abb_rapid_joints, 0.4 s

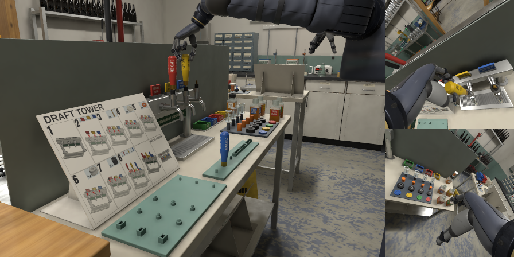R joints 111 94 -89 129 -99 78 -144, 420 -379 1226, 0 0 -100, 100 0 0, 96, tips 15 -12 123, 21 106 124, 4 106 125, -13 107 122, -28 104 102. L joints 101 41 -94 83 63 -89 80, 658 290 1201, -2 -1 -100, -77 -64 2, 26, tips 16 -24 124, 24 -65 126, 6 -66 125, -10 -40 65, -22 -39 59. Torso joints 821. Base. Camera -282 1060 1233, 73 -63 -26, -65 -76 0
T_ROB_R: MoveAbsJ [111.1,93.6,-89.0,128.5,-98.6,77.8,-144.2], vmax, fine, tool0;
T_ROB_R: g_MoveTo 96.0;
T_ROB_R: Set_thumb [15.0,-12.0,123.1];
T_ROB_R: Set_index [21.1,105.6,124.2];
T_ROB_R: Set_middle [4.0,106.3,125.3];
T_ROB_R: Set_ring [-12.5,106.7,121.6];
T_ROB_R: Set_little [-28.1,104.4,102.2];
T_ROB_L: MoveAbsJ [101.1,41.1,-93.6,82.7,62.6,-88.8,80.1], vmax, fine, tool0;
T_ROB_L: g_MoveTo 26.2;
T_ROB_L: Set_thumb [15.7,-24.2,124.2];
T_ROB_L: Set_index [24.0,-65.3,125.6];
T_ROB_L: Set_middle [6.1,-65.6,124.9];
T_ROB_L: Set_ring [-10.0,-40.1,65.4];
T_ROB_L: Set_little [-21.6,-39.2,58.8];
Set_torso [820.9];
Set_base [0.0,0.0,0.0];

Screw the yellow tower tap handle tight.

T_ROB_R: MoveAbsJ [110.7,94.1,-89.6,128.9,-99.2,77.0,-144.1], vmax, fine, tool0;
T_ROB_L: MoveAbsJ [96.3,50.6,-86.9,83.5,77.1,-66.5,28.5], vmax, fine, tool0;
T_ROB_L: g_MoveTo 9.7;
T_ROB_L: Set_thumb [16.6,-40.6,120.1];
T_ROB_L: Set_index [22.5,-55.7,123.0];
T_ROB_L: Set_middle [6.1,-57.6,122.4];
T_ROB_L: Set_ring [-9.9,-40.0,60.2];
T_ROB_L: Set_little [-20.5,-40.2,55.2];
Set_torso [826.6];
Set_base [0.0,0.1,0.0];
